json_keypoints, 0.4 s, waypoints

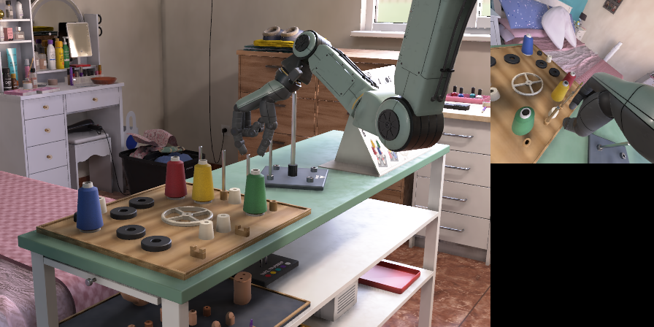R 555 -110 136, -3 12 -99, 96 27 0, 11, tips 20 35 149, 20 78 150, 8 52 89, -13 48 79. Base. Camera -245 1083 464, 55 -80 -25, -82 -57 1
{"arm": {"points": [558.9, -124.4, 254.8, 540.3, -114.5, 135.6, 570.5, -106.1, 135.7], "thumb": [19.8, 34.8, 148.5], "index": [20.4, 78.0, 150.1], "middle": [8.2, 52.4, 89.4], "ring": [-13.3, 48.1, 79.4]}, "base": [0.0, 0.0, 0.000]}

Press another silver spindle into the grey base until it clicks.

{"arm": {"points": [551.7, -110.5, 235.8, 533.1, -100.4, 116.7, 563.1, -92.1, 116.8], "thumb": [19.7, 34.9, 148.5], "index": [20.7, 77.0, 150.1], "middle": [8.1, 52.8, 89.0], "ring": [-13.3, 48.6, 79.0]}}
